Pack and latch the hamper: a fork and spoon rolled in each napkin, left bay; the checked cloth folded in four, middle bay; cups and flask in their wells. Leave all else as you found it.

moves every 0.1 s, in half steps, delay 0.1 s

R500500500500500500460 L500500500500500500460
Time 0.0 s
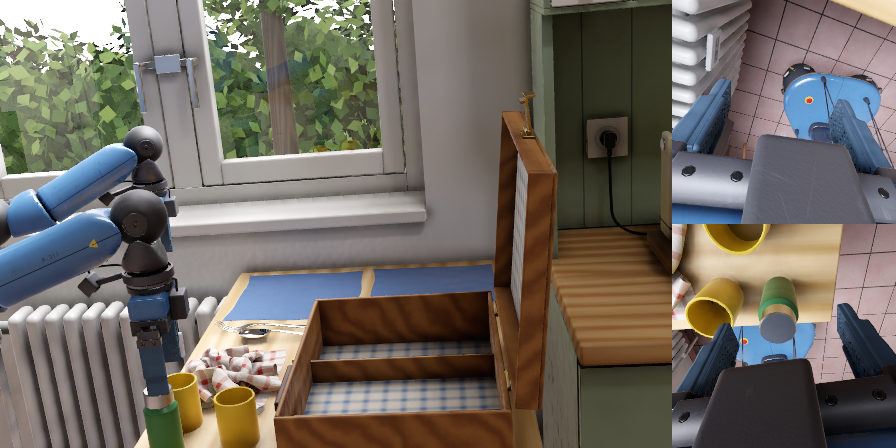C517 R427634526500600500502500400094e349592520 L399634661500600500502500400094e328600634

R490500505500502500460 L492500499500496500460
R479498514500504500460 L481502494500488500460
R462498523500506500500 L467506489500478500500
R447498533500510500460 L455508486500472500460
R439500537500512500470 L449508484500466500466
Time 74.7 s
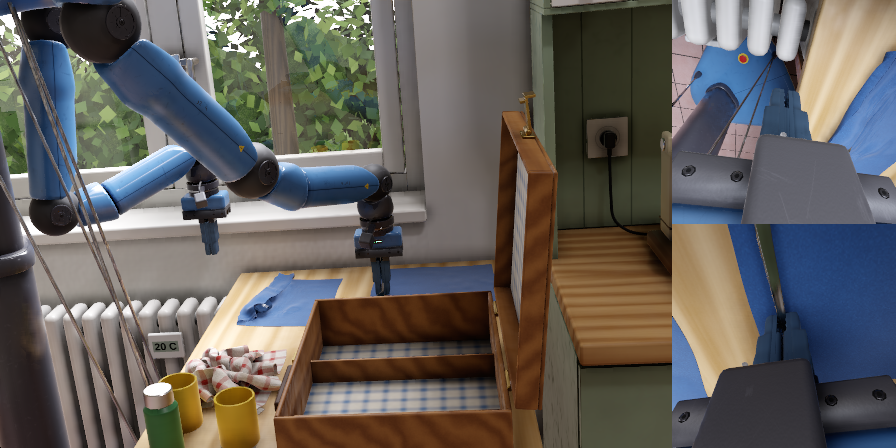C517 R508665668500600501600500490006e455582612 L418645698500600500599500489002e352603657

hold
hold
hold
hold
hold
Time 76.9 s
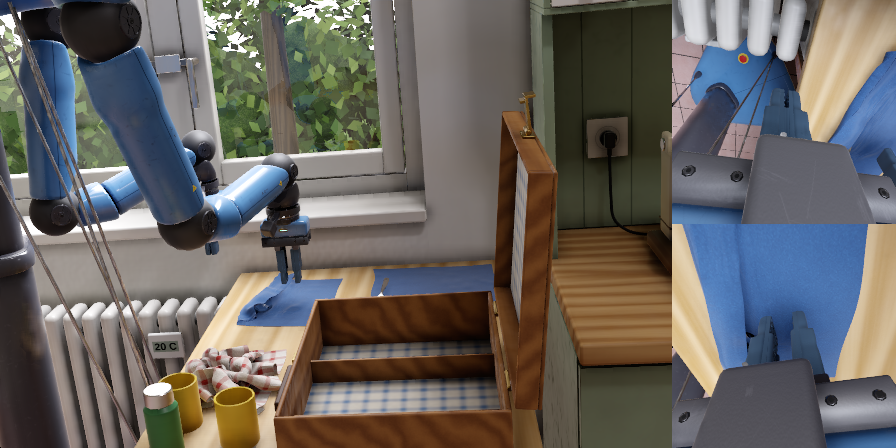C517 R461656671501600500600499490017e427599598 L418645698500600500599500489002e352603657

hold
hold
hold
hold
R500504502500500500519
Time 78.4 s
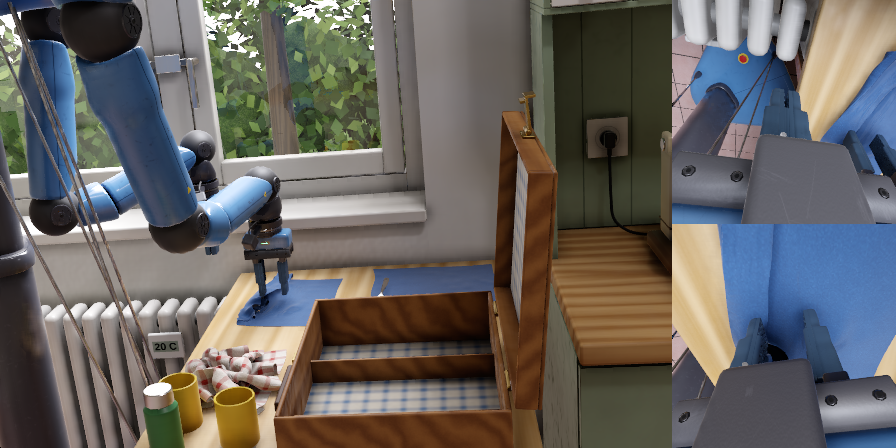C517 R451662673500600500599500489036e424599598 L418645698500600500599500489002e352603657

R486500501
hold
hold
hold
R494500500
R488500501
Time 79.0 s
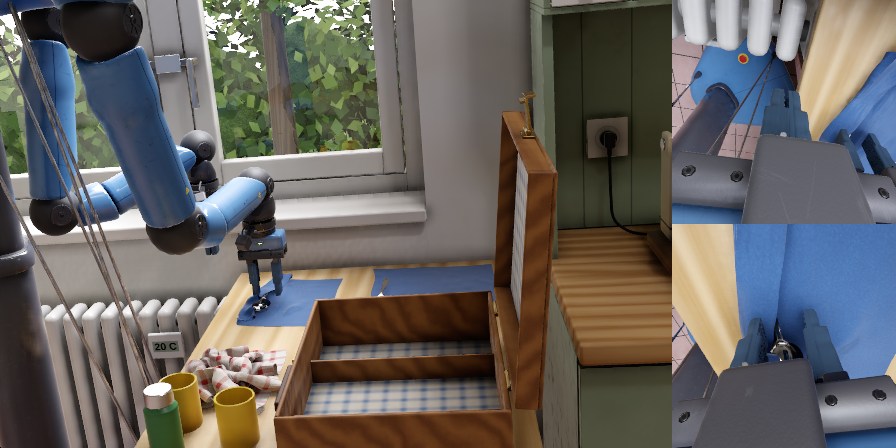C517 R448662673500600500599500489036e423600597 L418645698500600500599500489002e352603657

R486502501
R488506501502500502500
R494510500
R498512500500500500500
hold
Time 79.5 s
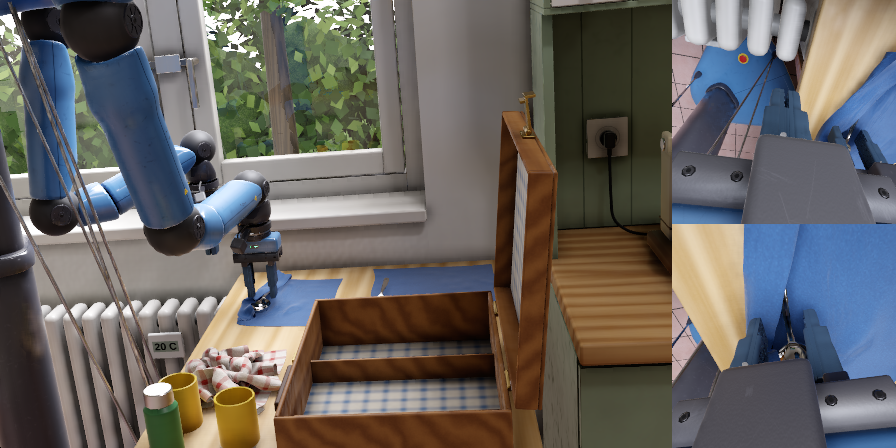C517 R446664673499600501599501489036e422600597 L418645698500600500599500489002e352603657

hold
R500500500
hold
R500500498500500500464
hold
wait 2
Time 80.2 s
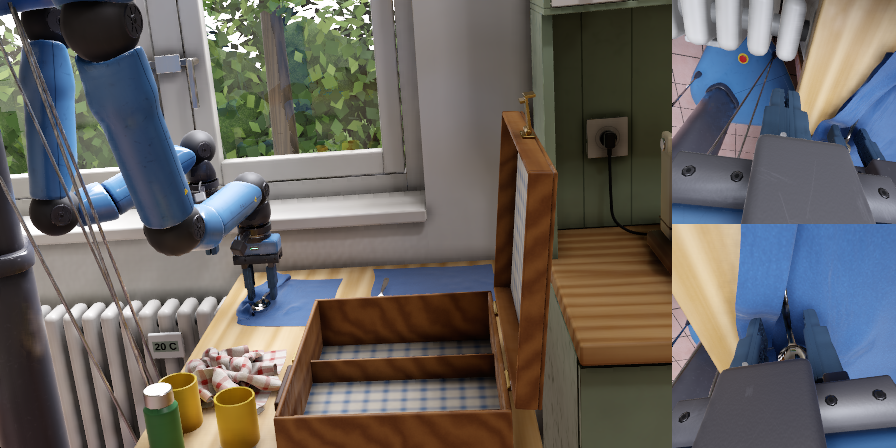C517 R446664673500600500599500489036e422600597 L418645698500600500599500489002e352603657

hold
hold
hold
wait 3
R506496500
R512490499
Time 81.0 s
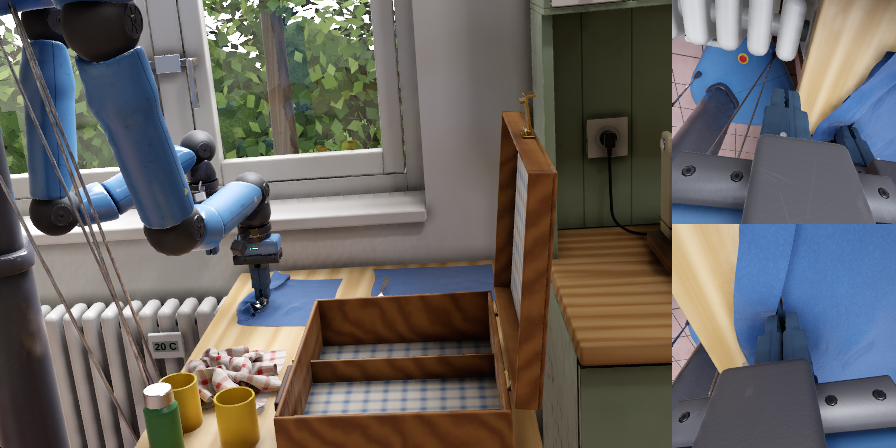C517 R446665673500600500599500489005e422600597 L418645698500600500599500489002e352603657

R518486499
R524484498
R528484498
R528484498
R520488498
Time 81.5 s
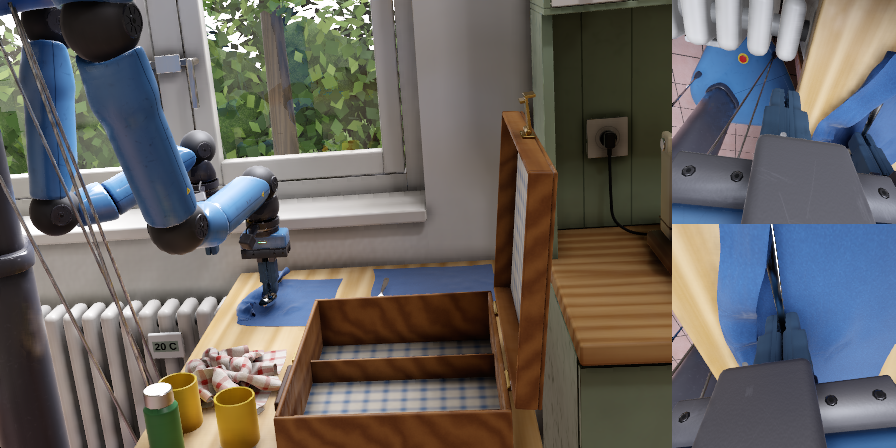C517 R451661673499600500599501489005e424599597 L418645698500600500599500489002e352603657

R512492499
R506496500
R502498500
hold
hold
R518494497
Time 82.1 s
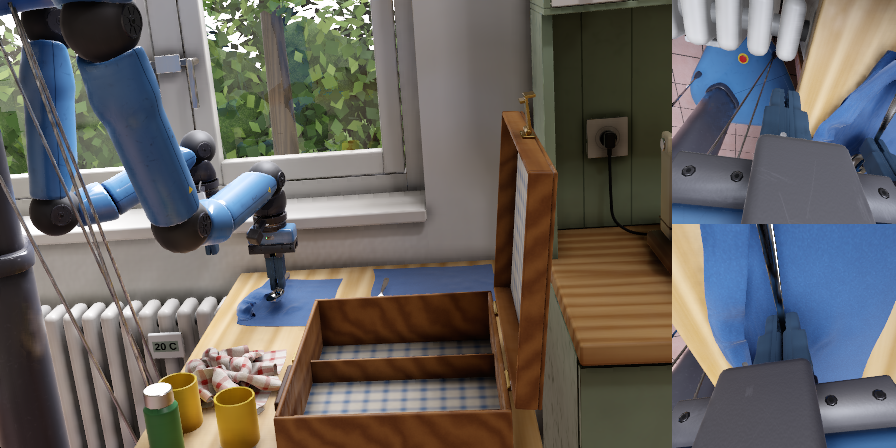C517 R454659672500600500599500489005e425599598 L418645698500600500599500489002e352603657

R540490495
R562486495
R576486492498500498500
R584486491
R586490491
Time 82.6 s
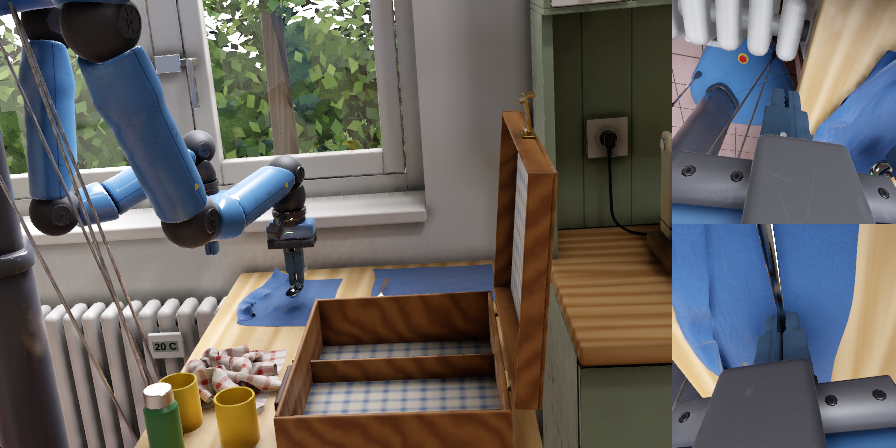C517 R467657671500600500599500489005e430598600 L418645698500600500599500489002e352603657

R586494491
R586498491
R586502491
R586504491
R586508491
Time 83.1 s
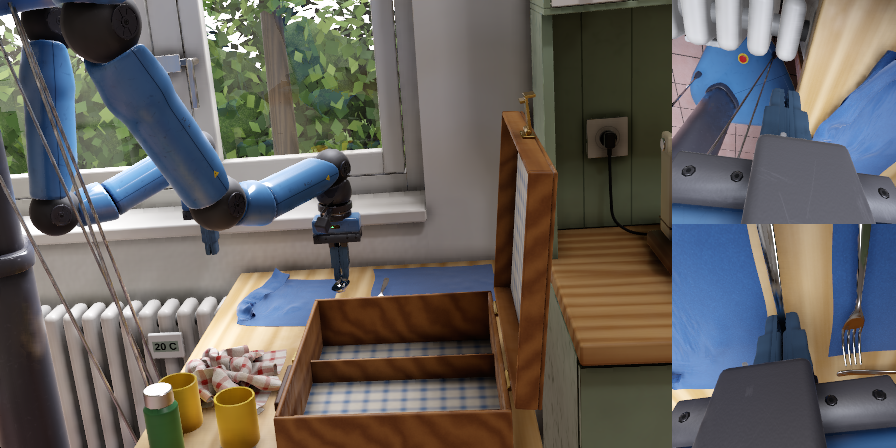C517 R490656668500600500599500490005e442592606 L418645698500600500599500489002e352603657

R580514491
R556520493
R530520496
R512512499
hold
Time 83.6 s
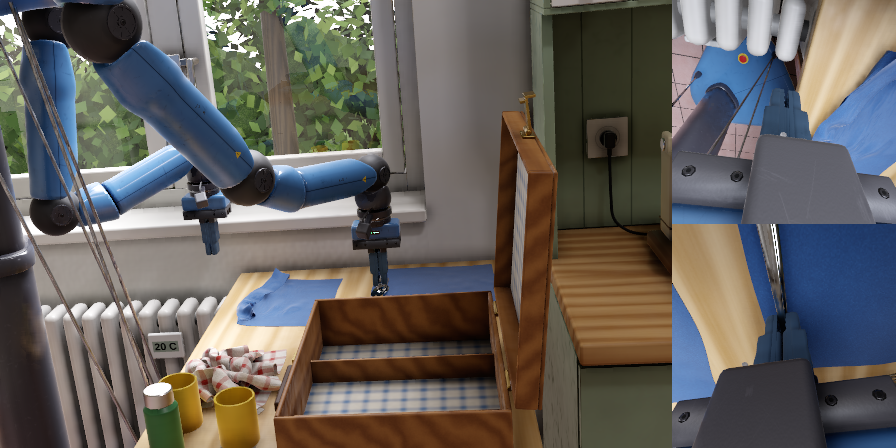C517 R508660666500600500599500489005e454584610 L418645698500600500599500489002e352603657

hold
hold
hold
R500502500
R500506500
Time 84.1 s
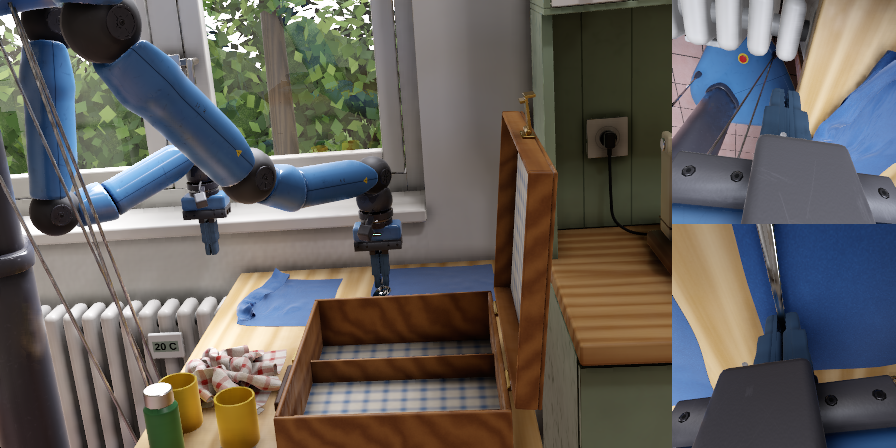C517 R508661666500600500599500489005e454584611 L418645698500600500599500489002e352603657

R500506500
R498504498
R498504498
R500506500
R500506500
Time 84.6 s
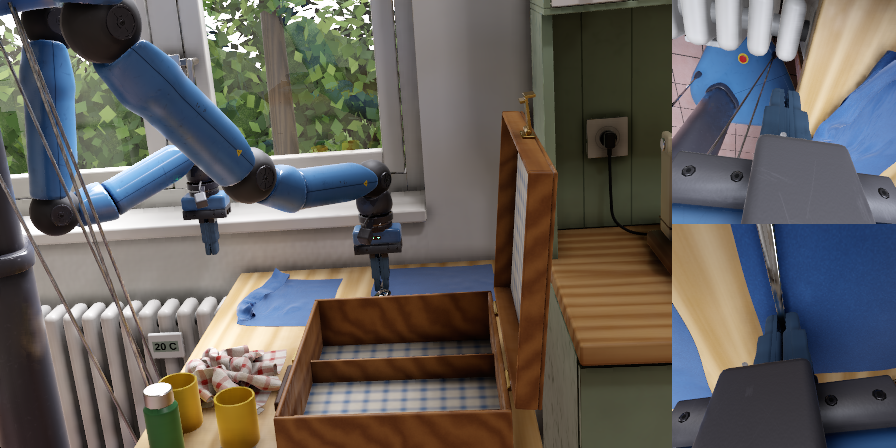C517 R508663666500600500599500489005e454584611 L418645698500600500599500489002e352603657

R500506500
hold
R500498500
hold
hold
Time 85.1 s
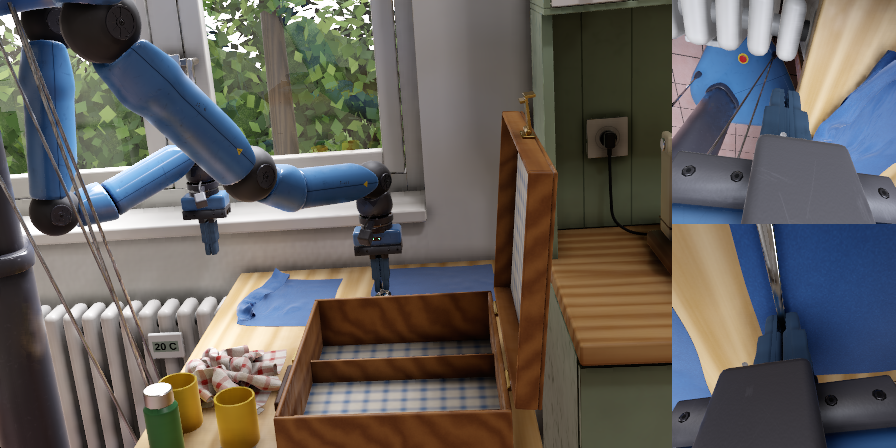C517 R508663666500600500599500489005e454583611 L418645698500600500599500489002e352603657

hold
hold
hold
R500500500500500500518
hold
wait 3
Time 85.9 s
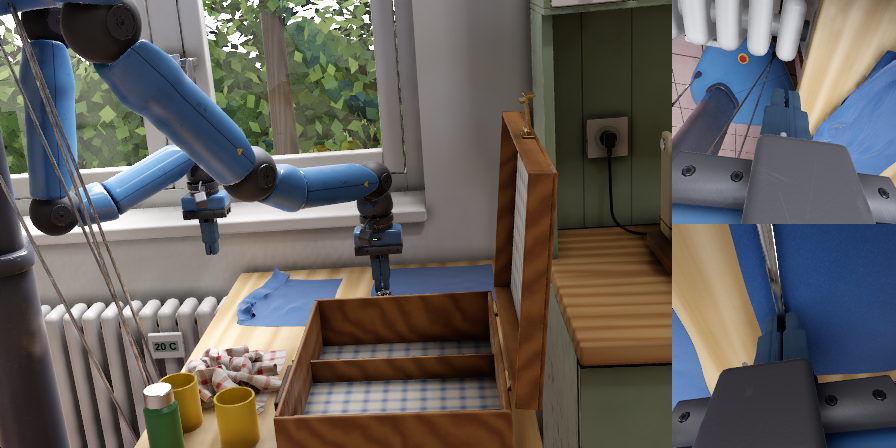C517 R508663666500600500599500489009e454583611 L418645698500600500599500489002e352603657

hold
hold
hold
R498480498502500502530 L500500500500500500540
R494462495 L504502500500498500540
R480460480500510500500 L518506499500494500540
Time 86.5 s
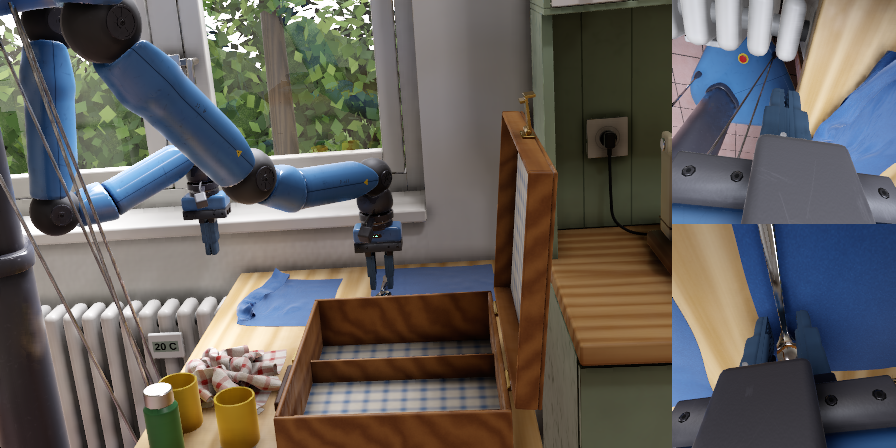C517 R508660666500600501599500489023e454584611 L418645699500600500599500489002e352603657

R465466463500520500500 L534510497500492500540
R454480454500528500500 L542510497500490500531
R452492454500532500500 L546508496500486500500
R452496456498534502500 L550508496500486500500
R452498460498534502500 L552510496500484500500
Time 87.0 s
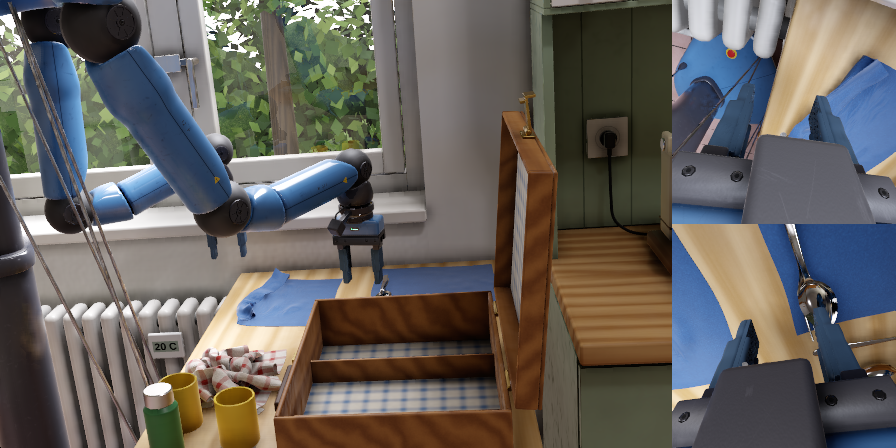C517 R498654656500600501595500468053e443594599 L428648698500600500600500499054e358604662

R451500466500532500500 L562512495500480498500
R447502470500532500500 L572512494500478498500
R448504476500530502500 L580512493500474500500
R450506482500528502500 L588512493500470500500
R452506484498526500500 L590512491500470500500
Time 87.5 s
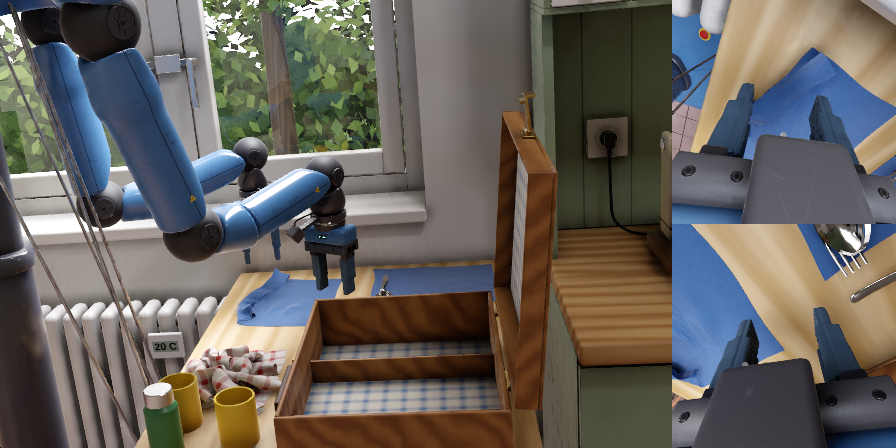C517 R484654648500600501581501441053e431601589 L448651696499600500598501521054e372604668

R453508486498526500500 L590514491500470498500
R455512488500524502500 L588518493500468498500
R457516490500524502500 L584522493500468498500
R461526489500524500500 L576534492500470498500
R465534491500520500500 L564544493500472498500
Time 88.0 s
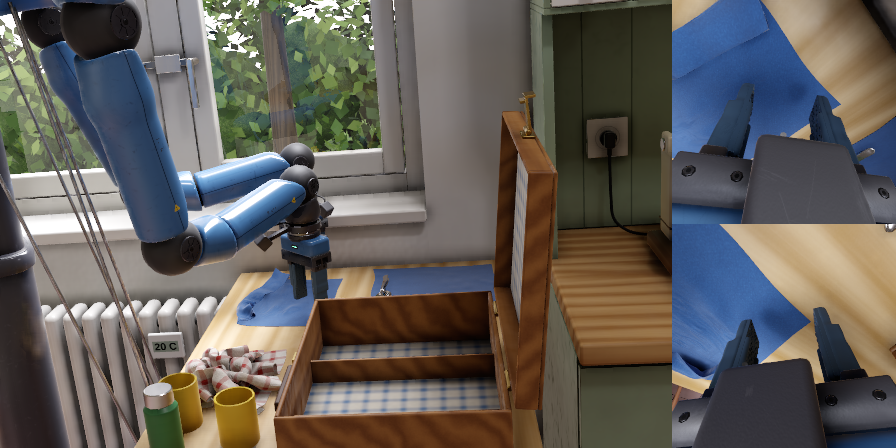C517 R471658644500600500564500423053e423603582 L472657694500600500587500549054e393600673

R477538494500514500500 L542542495500478500500
R488534497500508500500 L522534498500488500500
R494520499 L508520501
hold
hold
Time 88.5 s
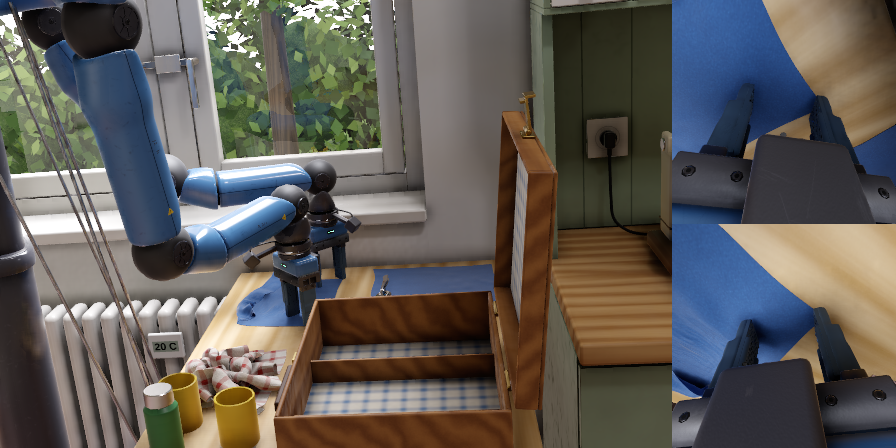C517 R467666643500600500556500417053e420604578 L480666693499600500580501560054e403596675

hold
R500500500
R500502500 L500502500
R500502500 L500504500
R500502500
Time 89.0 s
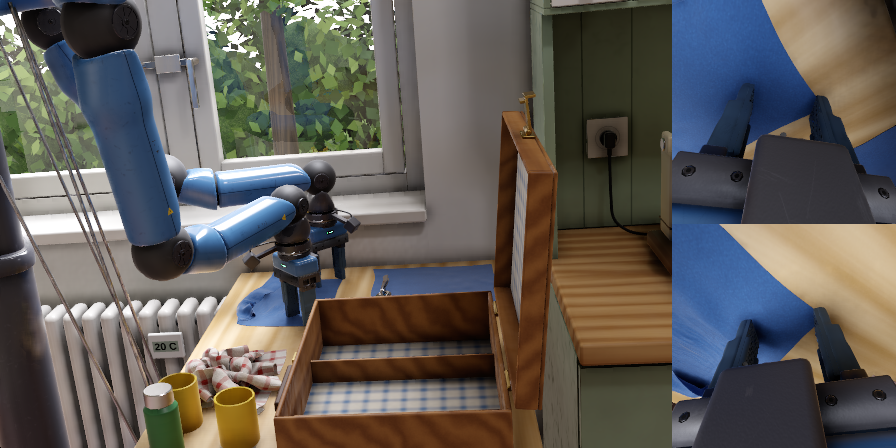C517 R467666643500600500556500417053e420604578 L480666693499600500580501560054e403596675

R500502500 L500500500
R500502500 L500502500
R500502500
R500502500 L500502498
R500502500 L500504498
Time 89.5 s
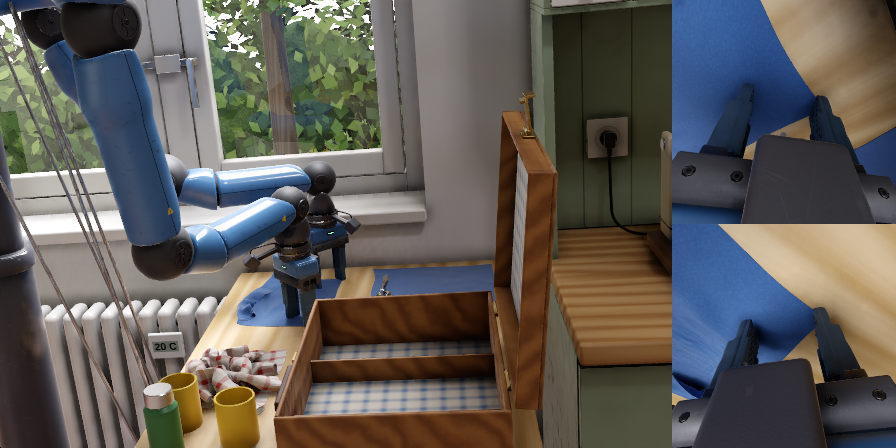C517 R467667643500600500557500418053e420604578 L480667693500600500580500560054e403596675

hold
L498504500500500500500
R500502500
hold
R500502500500502500497 L498504500500500500497
R498502502 L496504496
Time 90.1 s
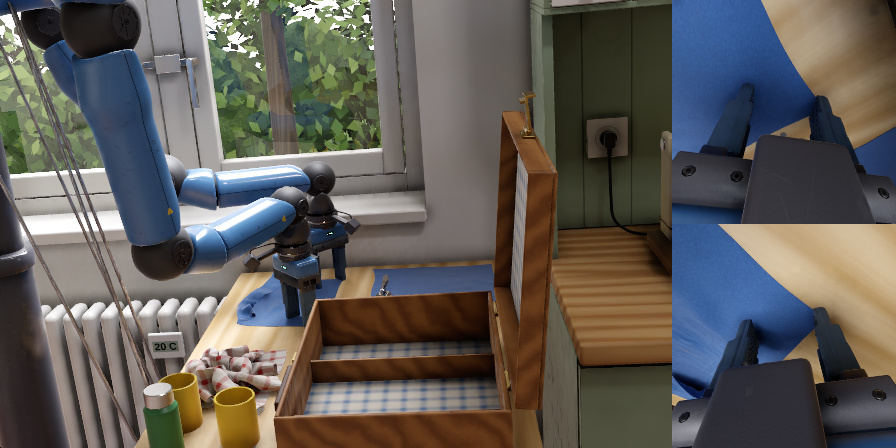C517 R467667643500600500557500418053e420604579 L480667693500600500580500560054e403596675

R495504506 L492504495
R493504509502500502497 L492504495
R493504509 L492504495
R495504508500500500497 L491504493500500500497
R495504508 L489506493
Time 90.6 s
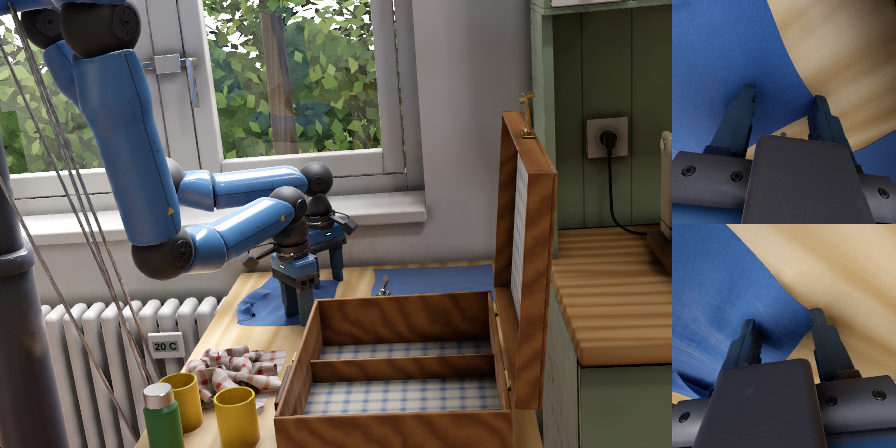C517 R466667645500600501556501417048e420604579 L479667692500600500580500560051e401597674

R493504509500500502497 L489506493500500502497
R493504509 L489506493
R493506509500500502497 L490504495500500500497
R493506509 L489506493
R493506509502500500497 L489506493500500500497
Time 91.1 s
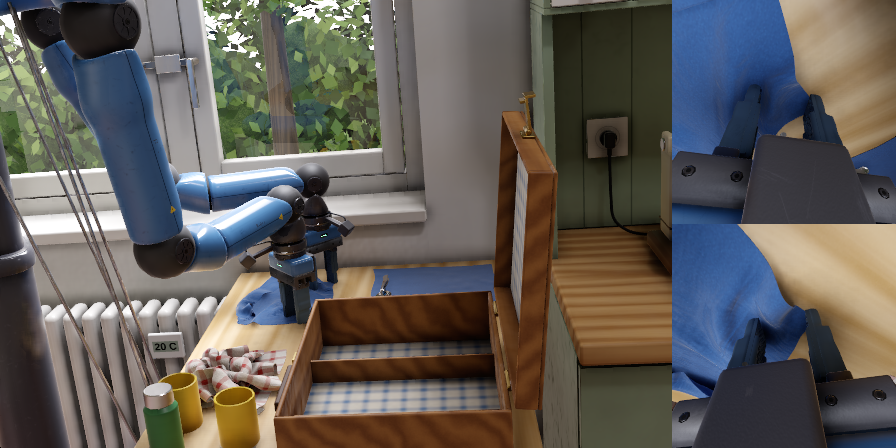C517 R465667647500600500556500417040e421604580 L476667690500600500580500560042e399598673

R495506508 L490506495
R496506504500498502497 L494506497500500502497
hold
R498504500500500502497 L498506500500500500497
hold
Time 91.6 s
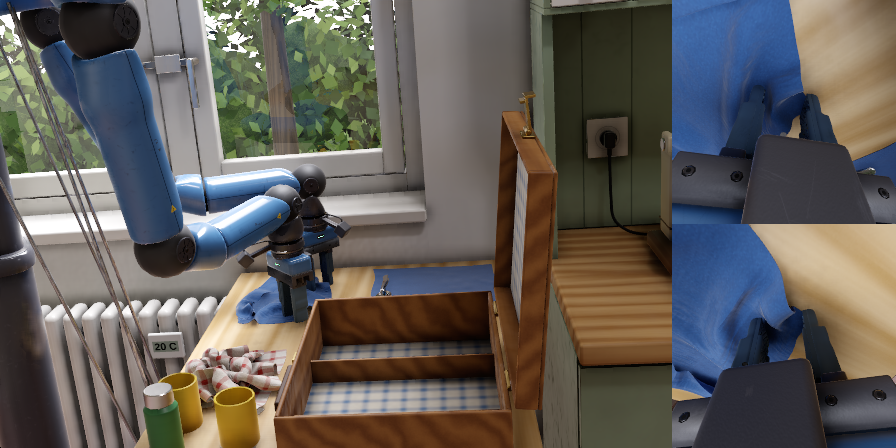C517 R464667648500600500556500417034e421603581 L475667689500600500580500560035e397598672

R498506500500500500497 L498506500500500500497
hold
R500506500500500502497 L500506500500500500497
hold
R500506500500500500497 L500506502500500502497
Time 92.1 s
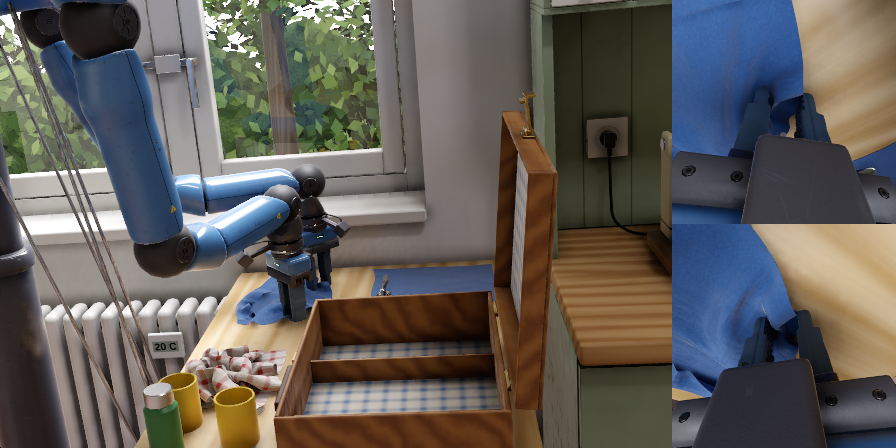C517 R463667648500600500556500417026e421603581 L475667689500600500580499560027e397598672

hold
R500504500500500502497 L500504502500500500497
hold
R500504500500500500497 L498506500500500500497
hold
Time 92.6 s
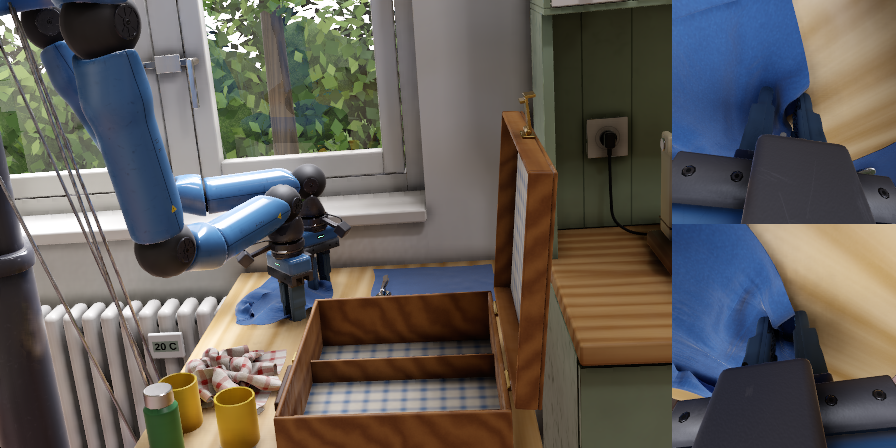C517 R463667648500600500556500417020e421603581 L475667689500600500580500560021e397598672

R500504500500500500497 L498504500500500500497
hold
R500506500500500502497 L500506500500500502497
hold
R500504500500500500497 L498506500500500500497
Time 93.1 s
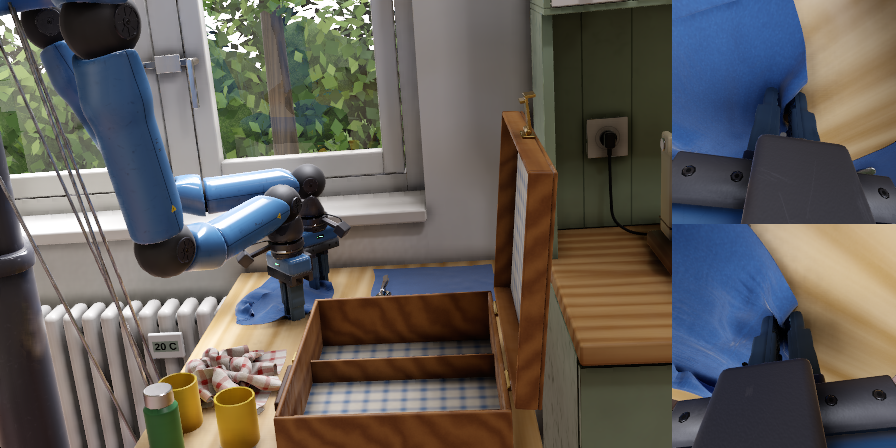C517 R464667648500600500556500417013e421603581 L475667689500600500580500560013e397598672

hold
R500504500500500500497 L498506502498500500497
hold
R500504500500500502497 L500506500500500502497
hold
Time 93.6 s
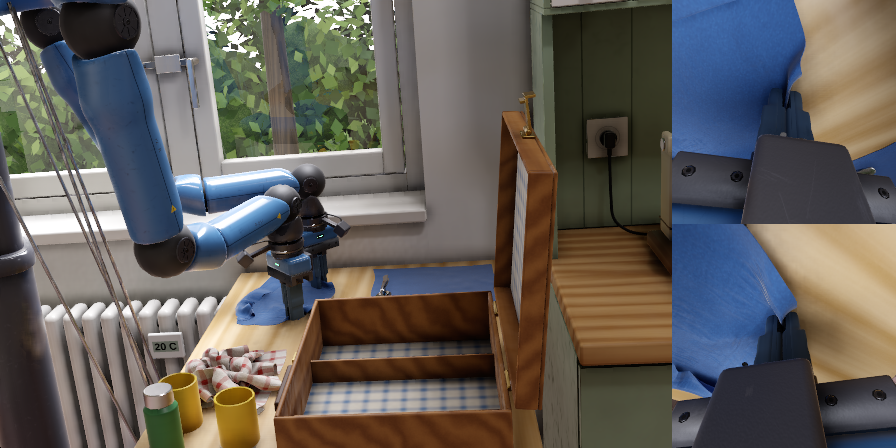C517 R464667648500600500556500417005e421603581 L475667689501600500580500560005e397598672

hold
hold
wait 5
R498492500500498500500 L496492502
R496476500 L490478503500498500500
R492458503500498500500 L484460503
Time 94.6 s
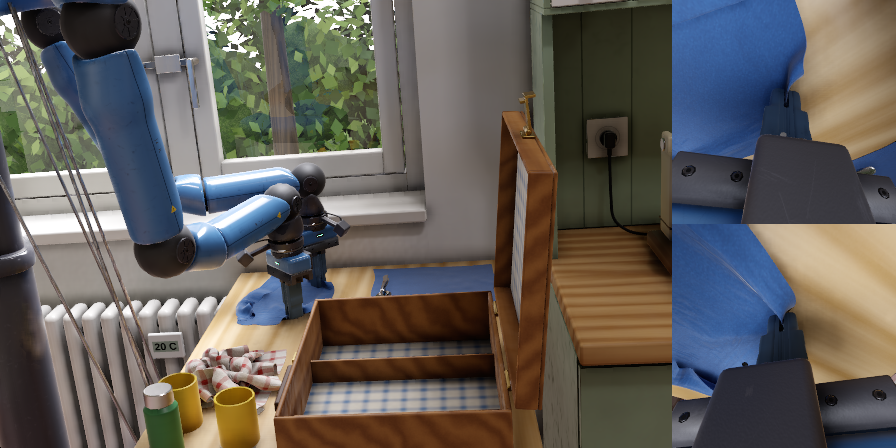C517 R463665648500600500557501418002e421604581 L474665689500600500580500560002e397599672

R488446501 L478448502
R482444500500498498500 L472444502
R478448500500496498500 L466446503500500500500
R476452502 L464450505500500498500
R474452504502498500500 L462452505502500496500
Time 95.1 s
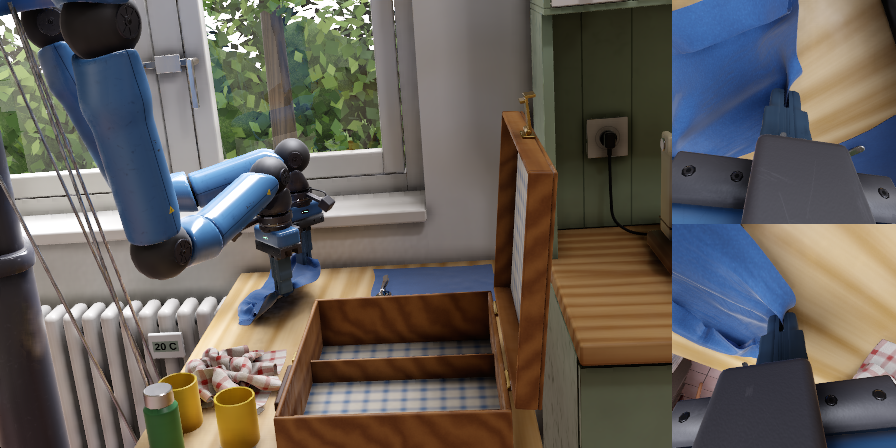C517 R459651649501600501558500419002e420604580 L467651690501600500580499561002e390601672

R472452504504498498500 L462454505502500496500
R470452504506500498500 L462454505502500496500
R470452504510500497500 L464452503503500492500
R472452502514500497500 L466450503505500488500
R472450502516500497500 L468450505505500486500
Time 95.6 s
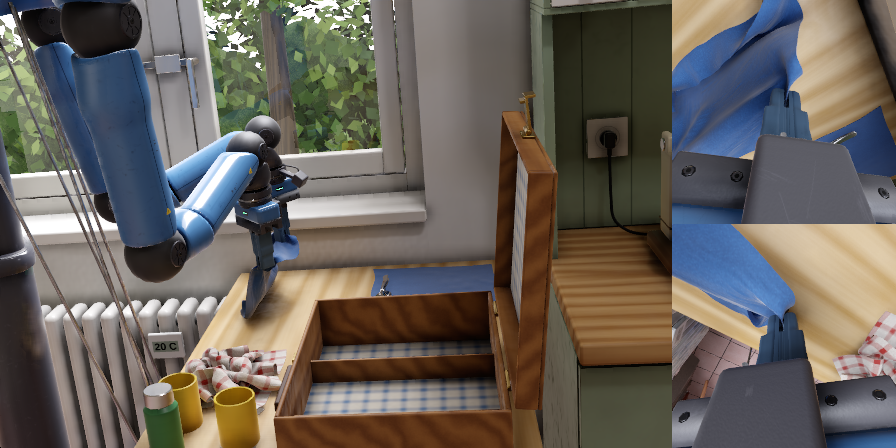C517 R451638650503600507559504419002e418604577 L457638691508600502579492560002e380603670

R472448504518498495500 L468450505507498483500
R472450504520498494500 L468450503506498481500
R472450502520500496500 L468450503506498481500
R470450502518500497500 L468450505507498483500
R470450504516498497500 L466450505507498485500
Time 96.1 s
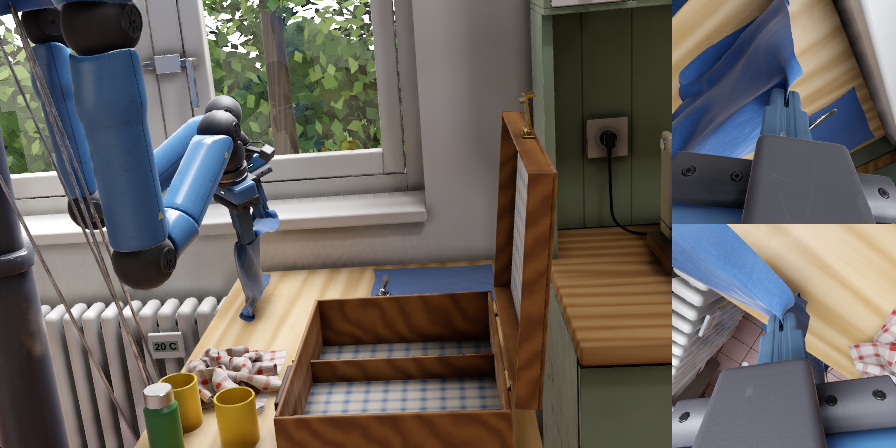C517 R444624651508597525560515421002e414604571 L448624692524597508576476561002e368604666

R468450503514498497500 L466450505507498487500
R468452503514500497500 L468452505505498488500
R476462502510500499500 L476462502503498492500
R484474501506498500500 L484476501504498496500
L494488500
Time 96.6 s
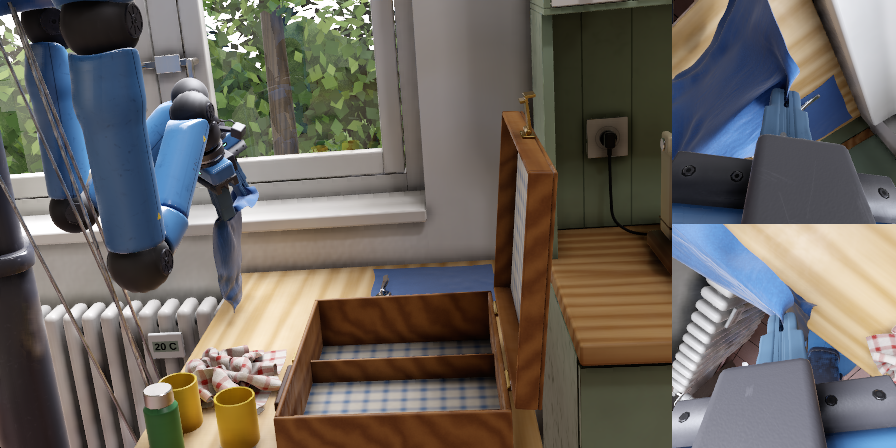C517 R436612652510593536561523424002e413604568 L440612693535593513572465560002e359604664

R498498500
hold
L500502502
hold
hold
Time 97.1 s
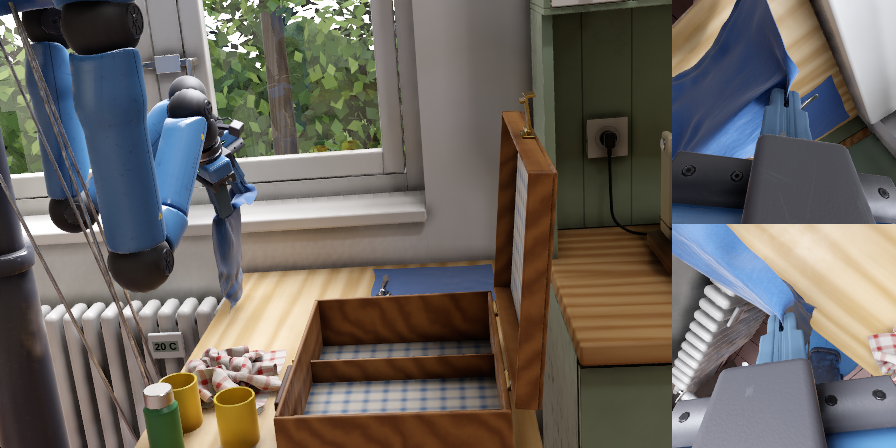C517 R435611652510593536562523425002e413604569 L440611693535593514571464560002e359604663

hold
hold
hold
hold
hold
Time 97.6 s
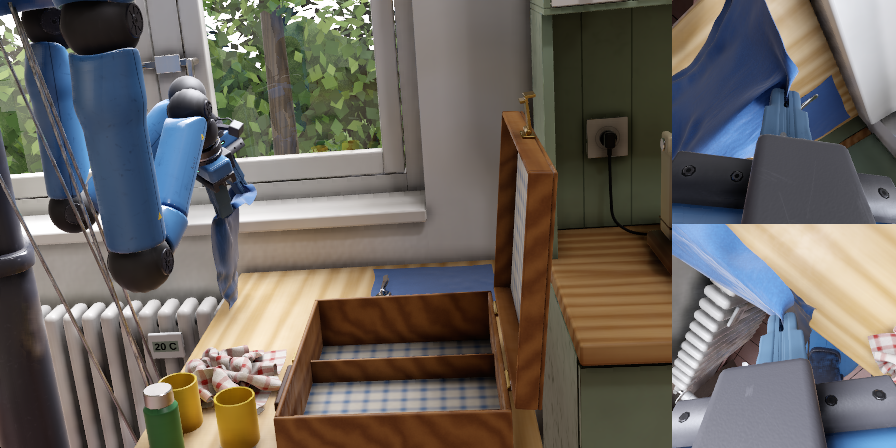C517 R435611652510593536562523425002e413604569 L440611693535593514571464560002e359604663

hold
hold
hold
hold
hold
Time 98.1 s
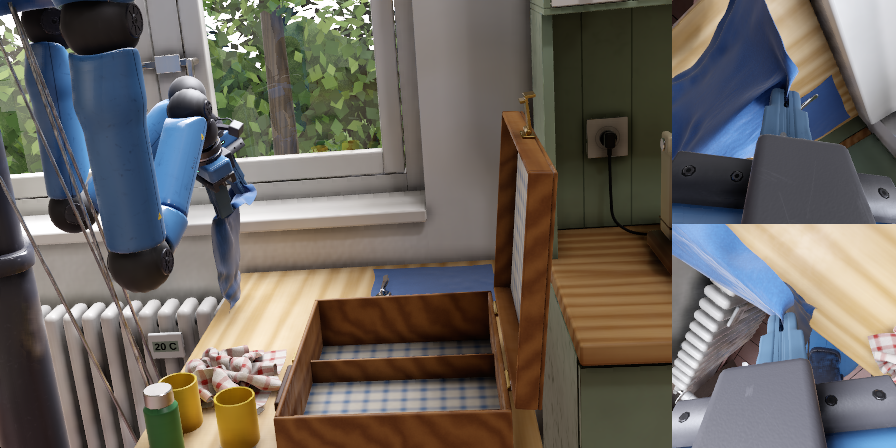C517 R435611652510593536562523425002e413604569 L440611693535593514571464560002e359604663

hold
R510506499498500496500 L510506499500500498500
R522514498494500495500 L520514498500502498500
R532526495489500491500 L532524497498502500500
R538534495487500489500 L540532497496502500500
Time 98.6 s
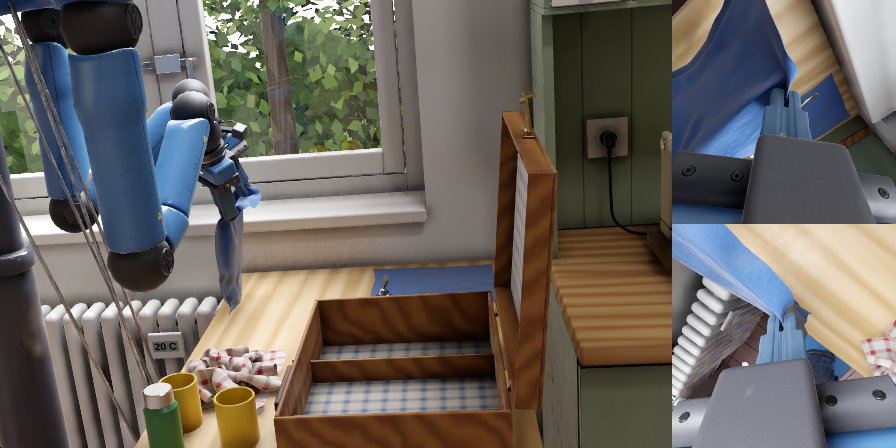C517 R438613652513593533562519424002e414605569 L442613693535593513572464560002e359604664

R540538497487502489500 L540538497
R540540497489502491500 L538540495496502498500
R538542495489500491500 L538540495496502498500
R536542495487502491500 L536540495496502500500
R534542495489502493500 L534542497496502500500
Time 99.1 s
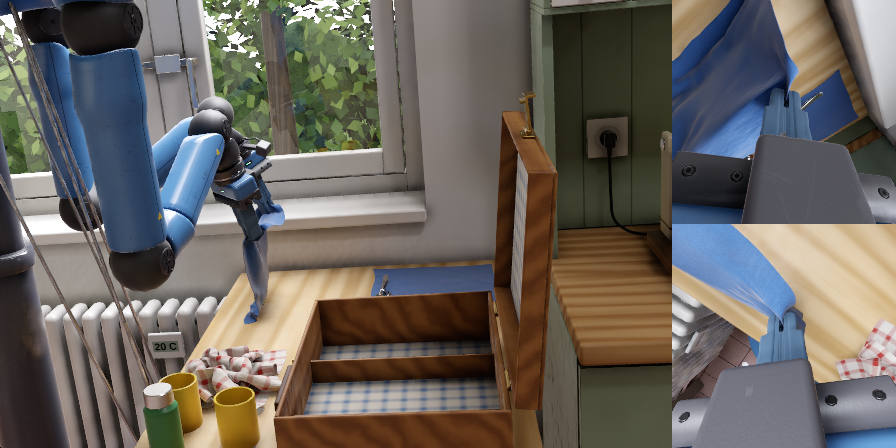C517 R449624650521595522563504422002e414605570 L453624692535593509573467560002e364604665

R534542497489502493500 L536542497
R536542495489502493500 L536542497496500498500
R536540495490502495500 L536542495496502500500
R536540497492502495500 L536540495496502500500
R538538497492502495500 L536540497496502500500
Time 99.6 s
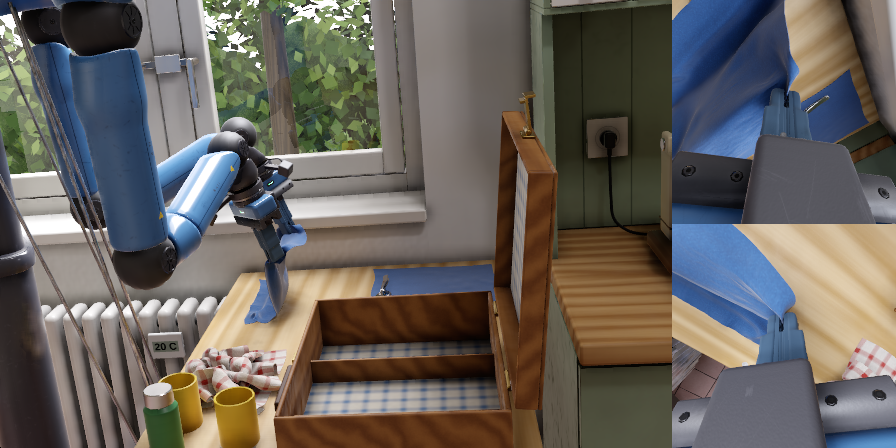C517 R459636649527596512561492421002e415604571 L463636691535594505574469560002e369604667

R538538495490500497500 L538538497496502500500
R540536495490500497500 L542536497494502500500
R542534497490502497500 L544534496494502500500
R542534497490502499500 L542534497496502500500
R542536495492502499500 L542534495496502502500
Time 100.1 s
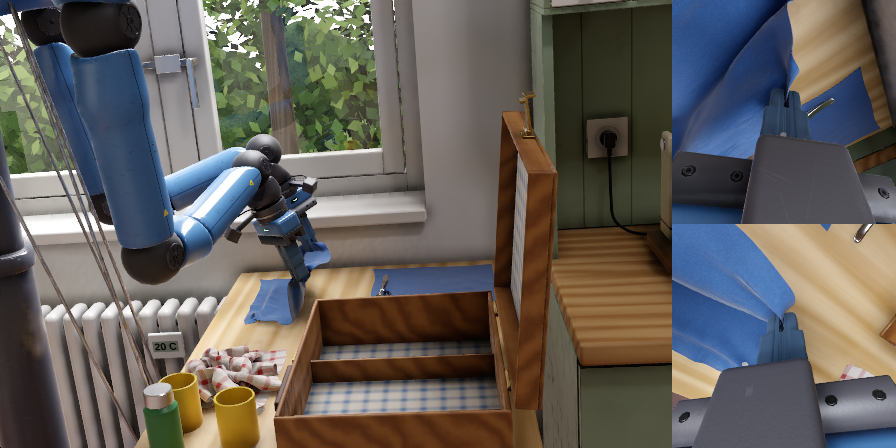C517 R470646648530595502560483422002e417604576 L475646690534594500575473560002e377604669

R542534495492502499500 L542534495496502502500
R540536495494500499500 L540536495496500502500
R536538497496500500500 L536538497499500506500
R530542498501500512500 L530540498501500516500
R524542498504500526500 L524542498502500526500
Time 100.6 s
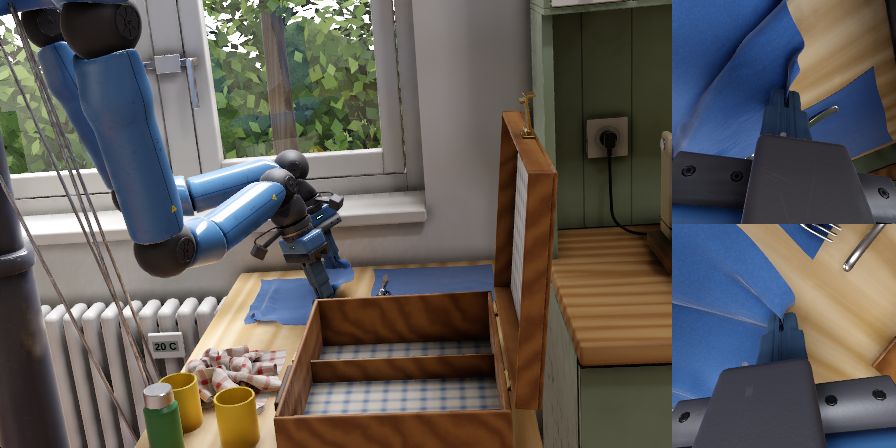C517 R481657647529596497560479422002e421604581 L485657689529596497577478560002e389601671

R514538497503500532500 L514538499503500532500
R506530500503500534500 L506530500503500534500
R500520500504500526500 L500518500504500526500
R498508500503500518500 L498508500503500518500
L496502498
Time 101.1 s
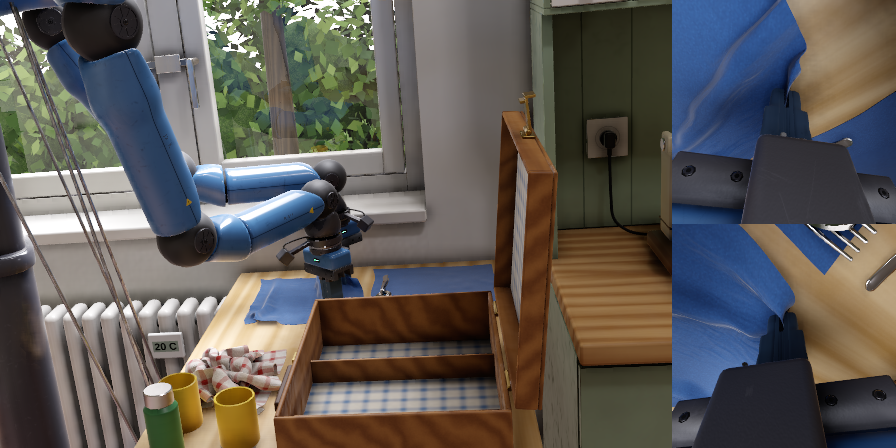C517 R484666647503600500563499422002e429602587 L488666688503600500580498560002e408593674

hold
R498500500
hold
hold
hold
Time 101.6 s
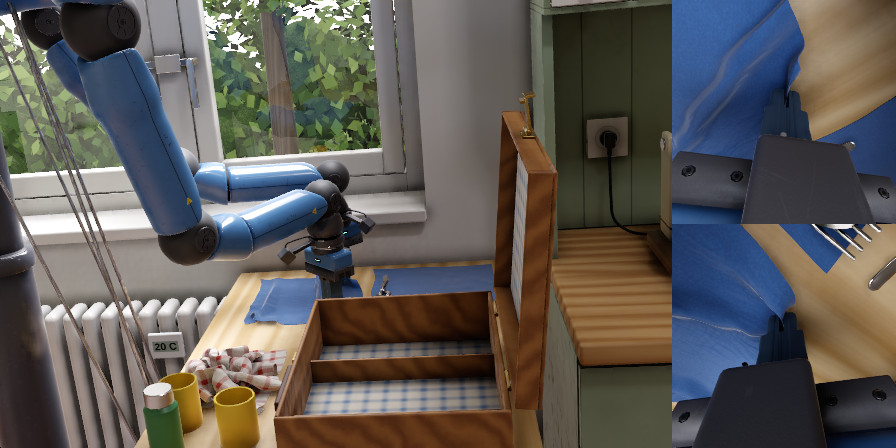C517 R483666647501600500563500422002e430601587 L488666688501600501580499560002e410592674

R506500500 L506500500498500502500
R512502497498500502500 L510500499
R514502497 L514500499
R514502499 L512502499
R508500499 L508500499
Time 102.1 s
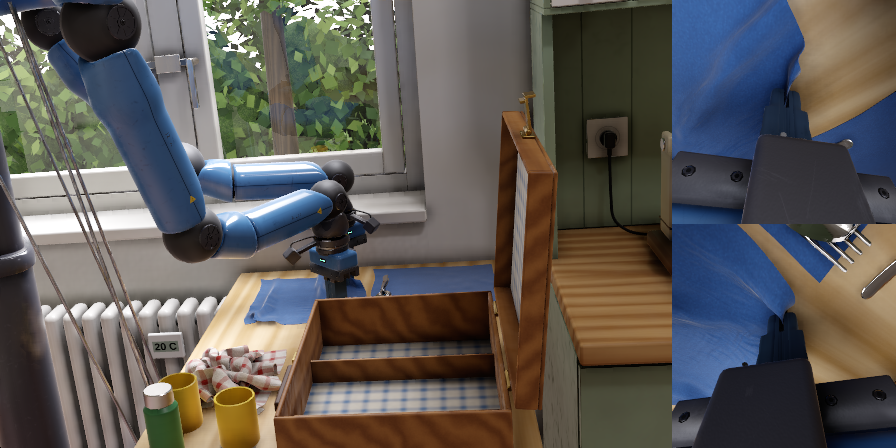C517 R486666646499600500563500422002e431601588 L490666688500600500580500560002e413591674

L504500500
hold
R500500498
hold
R500502500
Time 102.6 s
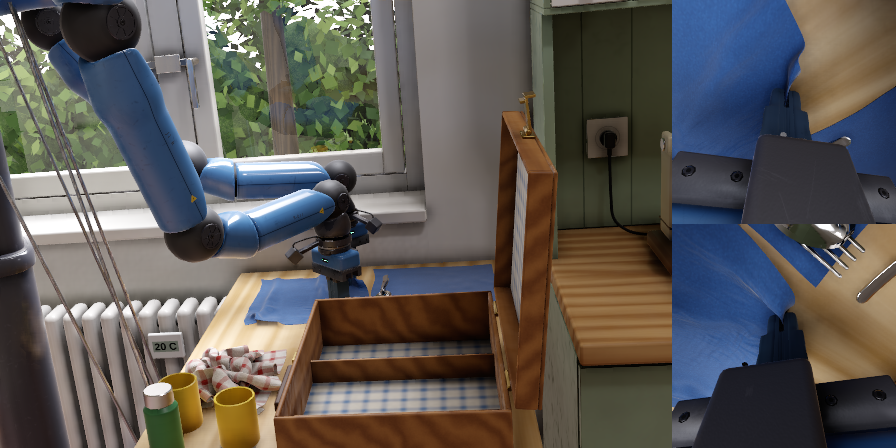C517 R486666646500600500563500422002e432601589 L491666688500600500580500560002e414590674

R500504500 L498502500
L498504500
R500502500 L500504500
R500504500 L500502500
L500504500
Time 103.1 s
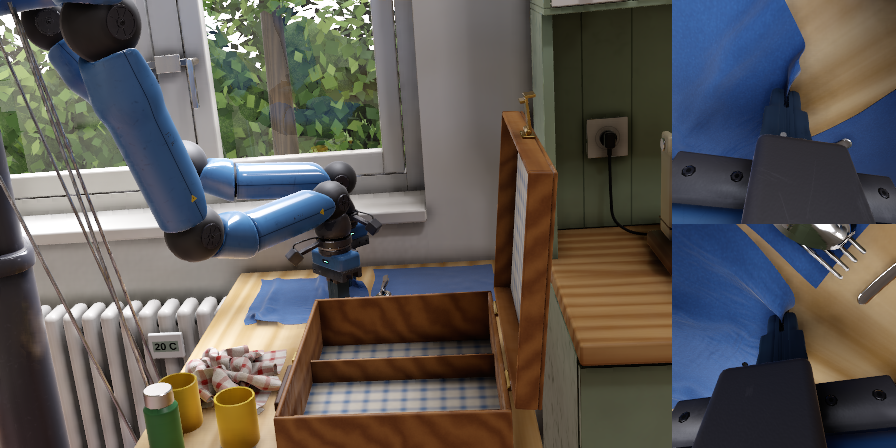C517 R486667646500600500563500422002e432601589 L491667688500600500580500560002e414590674

hold
hold
R502502496500500500540 L504504504500500502540
R507502489500500500540 L509504507500500502540
R511504485500498500540 L515504511500500500540
R513502483498500500540 L517502515500500500540
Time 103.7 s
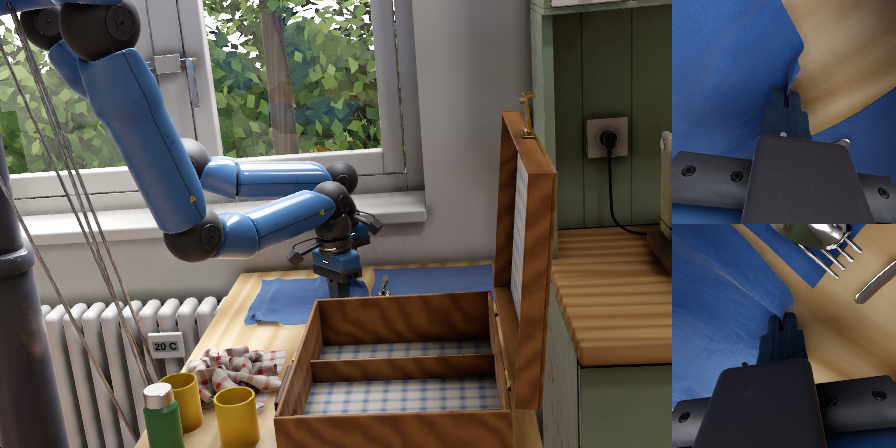C517 R487667646500600500563500422002e432601588 L491667688499600500580501560002e416589675

R513502483498500502537 L515502515500500500540
R513502485 L515502513500500500539
R509502489500500500500 L513502509
hold
R502502498
